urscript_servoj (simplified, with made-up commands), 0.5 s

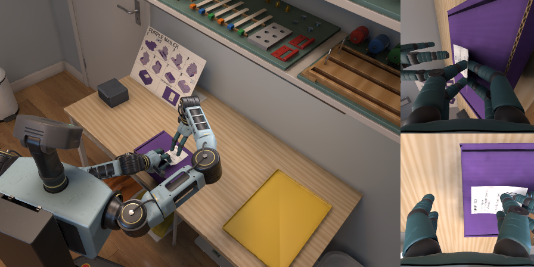R joints 104 37 -105 75 -77 87 60, 563 -221 915, -1 0 -100, -91 41 1, 112, tips 19 -66 131, 19 66 131, -19 66 131, -19 -66 131. L joints 32 -10 -64 102 -14 -84 43, 463 -166 890, 76 -31 -57, -52 23 -82, 0, tips 18 6 130, 19 -5 131, -19 -6 131, -19 5 131. Torso joints 608. Base. Camera -375 -522 2031, 66 17 -73, 34 -94 8
right: servoj([1.8220, 0.6430, -1.8360, 1.3107, -1.3444, 1.5168, 1.0524])
right: rq_move(0)
right: set_thumb([0.019, -0.066, 0.131])
right: set_index([0.019, 0.066, 0.131])
right: set_middle([-0.019, 0.066, 0.131])
right: set_ring([-0.019, -0.066, 0.131])
left: servoj([0.5551, -0.1690, -1.1086, 1.7807, -0.2408, -1.4734, 0.7590])
left: rq_move(255)
left: set_thumb([0.018, 0.006, 0.130])
left: set_index([0.019, -0.005, 0.131])
left: set_middle([-0.019, -0.006, 0.131])
left: set_ring([-0.019, 0.005, 0.131])
set_torso([0.608])
set_base([0.000, 0.000, 0.0000])

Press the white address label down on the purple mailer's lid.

right: servoj([1.7907, 0.6290, -1.8458, 1.3124, -1.3600, 1.4724, 1.0663])
right: set_index([0.019, 0.065, 0.131])
left: servoj([0.5934, -0.1949, -1.0900, 1.7526, -0.1561, -1.5467, 0.7449])
left: set_thumb([0.018, -0.001, 0.127])
left: set_index([0.019, 0.009, 0.123])
left: set_middle([-0.019, 0.009, 0.123])
left: set_ring([-0.019, -0.010, 0.123])
set_torso([0.609])
set_base([0.000, 0.000, 0.0003])
